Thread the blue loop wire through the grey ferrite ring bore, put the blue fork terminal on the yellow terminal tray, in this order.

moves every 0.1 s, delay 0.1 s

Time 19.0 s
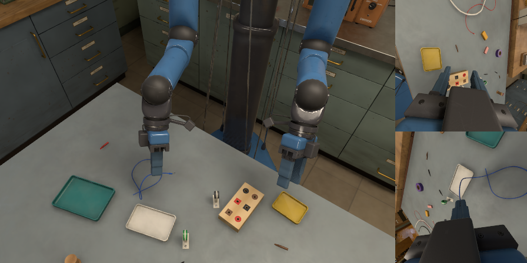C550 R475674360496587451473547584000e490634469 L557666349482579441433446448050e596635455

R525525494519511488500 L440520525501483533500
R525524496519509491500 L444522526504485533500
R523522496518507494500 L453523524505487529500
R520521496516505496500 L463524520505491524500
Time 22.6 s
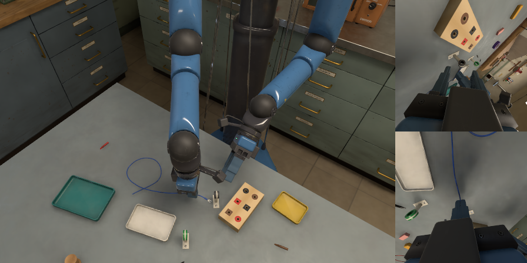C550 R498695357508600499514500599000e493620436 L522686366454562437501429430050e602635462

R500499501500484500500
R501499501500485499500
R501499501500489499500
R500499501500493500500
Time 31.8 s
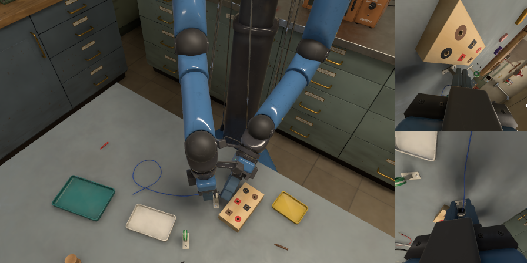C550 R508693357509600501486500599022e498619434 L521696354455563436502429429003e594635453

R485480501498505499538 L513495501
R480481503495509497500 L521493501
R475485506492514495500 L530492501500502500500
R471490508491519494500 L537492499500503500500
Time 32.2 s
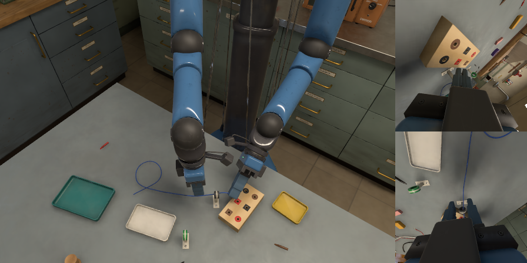C550 R501684357512599494496507600037e494622439 L529694355454563437501430429003e597635456

R468493510490522492500 L542493496499504500500
R466495511489524491500 L546496494499505500500
R466495513490526491500 L547498493501505499500
R466493514491526491500 L545499492504503497500
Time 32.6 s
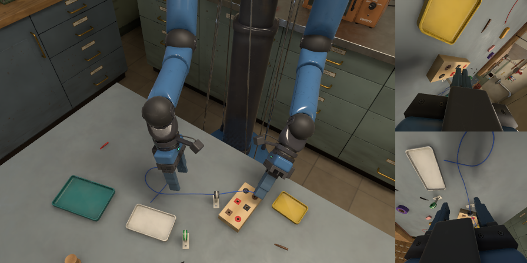C550 R487681362518595473532520593060e489629455 L548691353450562440497429429003e599635463

R466492515491525490500 L543501492509501494500
R466491516491525490500 L541503493513498490500
R467490517492525490500 L539505495517495487500
R467488517492525489500 L539506495520493485500
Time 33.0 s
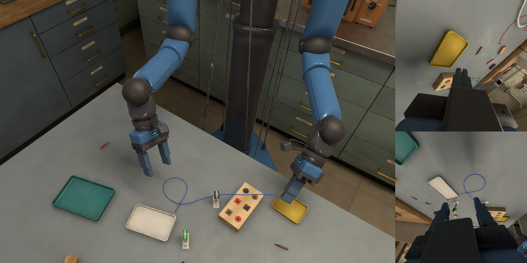C550 R472677369517587454568524570060e488634470 L567692350457575450490441420003e597635459

R468487518491525489500 L536506495520492485500
R468486519491525489500 L532505496519493486500
R469485521491525489500 L525503497515495489500
R470484522491525489500 L516502498510496492500
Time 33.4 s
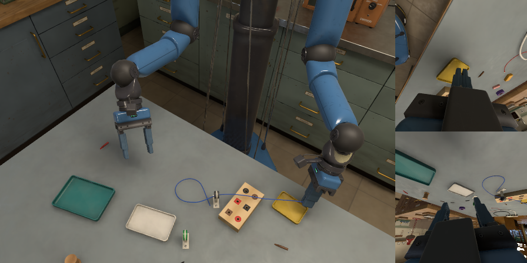C550 R457671378510577437592517535060e491635482 L581694348477593471490468406003e596635447

R472484521491523489500 L509501499506497495500
R475485518491519491500
R481488514493515493500
R488491510496510495500
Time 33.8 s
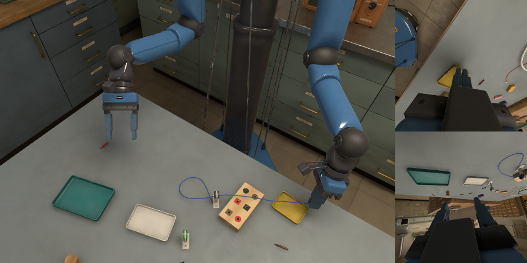C550 R446664387499566425600504502060e496635491 L585694348484596477491476403003e596634441

R493495506498506497500
hold
hold
hold
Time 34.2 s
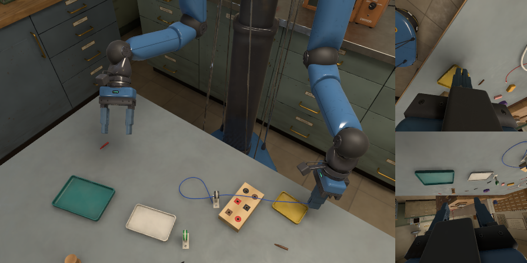C550 R443662389496564424600500494060e498635492 L585694348484596477491476403003e596634441

hold
L499500501500504500500
L497500501500509500500
L494499502500515500500
L492499503500520500500
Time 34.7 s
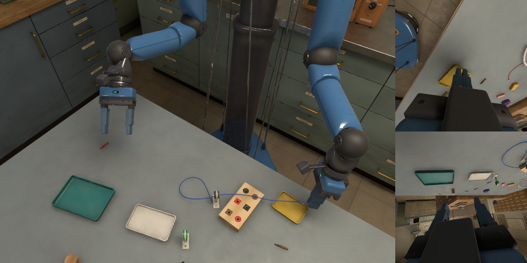C550 R443662389496564424600500494060e498635492 L584694348482596479485476404003e596634440

L490500503500524500500
L489500503500525500500
L490500503501525499500
L491501502502525498500
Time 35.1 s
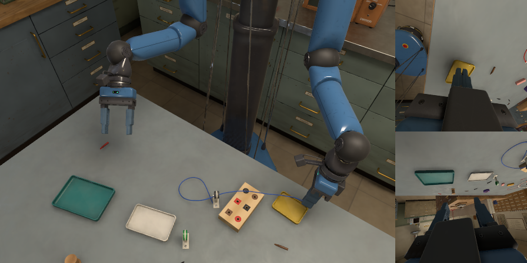C550 R443662389496564424600500494060e498635492 L580694349476596486453476415003e596633438

L492503500502524496500
L493505498503524493500
L494505496504524491500
L494505495504523491500
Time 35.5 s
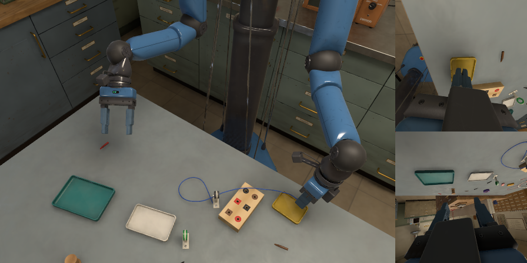C550 R443662389496564424600500494060e498635492 L576696350479598498423482438003e595632430

L495507496503520492500
L497509497502517493500
L498510499501513495500
L499510500501509497500
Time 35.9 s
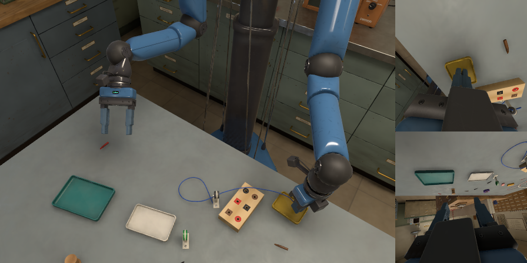C550 R443663389496565424600500494060e498635492 L574699348493599507406496465003e591628422

L500508500501506498500
L500505500500504498500
L500503500
L500501500500500500511
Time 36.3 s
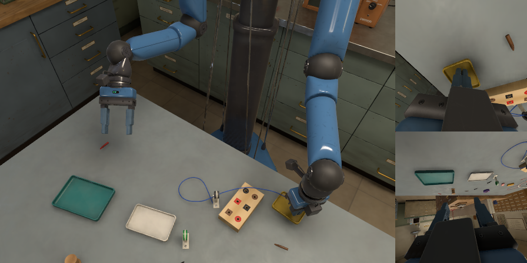C550 R443662389496564424600500495060e498635492 L574703348498600509403500475003e590627419

hold
L500499500
hold
hold
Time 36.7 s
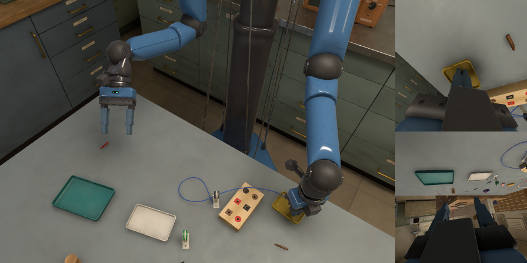C550 R443662389496564424600500495060e498635492 L574703348498600509403500476010e590627419

hold
hold
hold
hold
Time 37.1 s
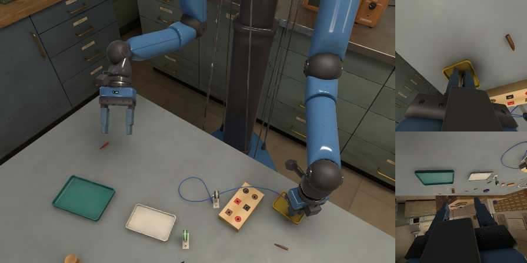C550 R443662389496564424600500495060e498635492 L574703348498600509403500476014e590627419

hold
hold
L500496500
L500491500
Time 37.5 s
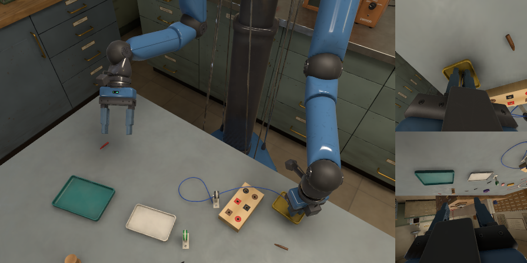C550 R443662389496564424600500495060e498635492 L574703348498600509403500475014e590627419

L500485501498500500500
L500480501495500501540
L500478501490500502540
L501477501483499503540
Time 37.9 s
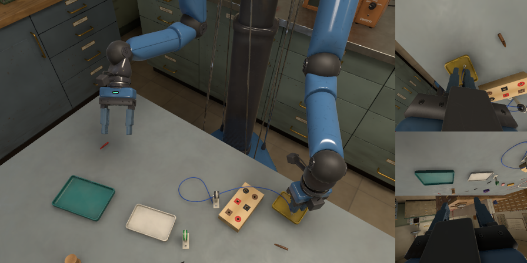C550 R443663389496565424600500495060e498635492 L574696347497600503403497476014e590629423

L501478502477499504540
L501478503472499504533
L500477503470499505500
L500476503470499505500
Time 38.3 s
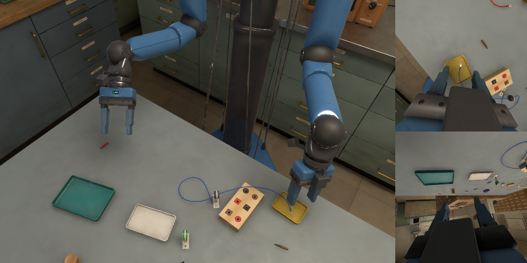C550 R443662389496564424600500495060e498635492 L574686348491594467404483478060e594634443

L501478503471499505500
L501480503474499504500
L501484502481499503500
L500490501488500502500
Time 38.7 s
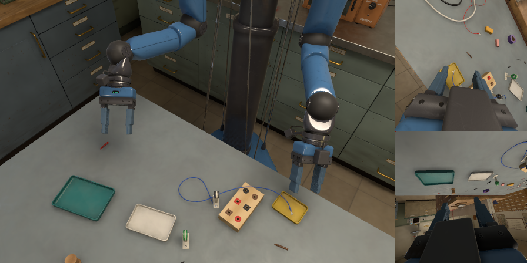C550 R443662389496564424600500495060e498635492 L574676350486573433406469486060e599635466

L500495500494500501500
hold
hold
hold
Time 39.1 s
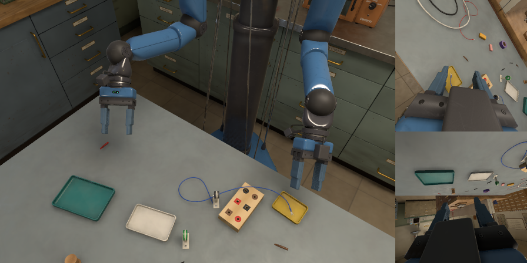C550 R443662389496564424600500495060e498635492 L574674350485567428406466489060e600634471

hold
hold
hold
hold
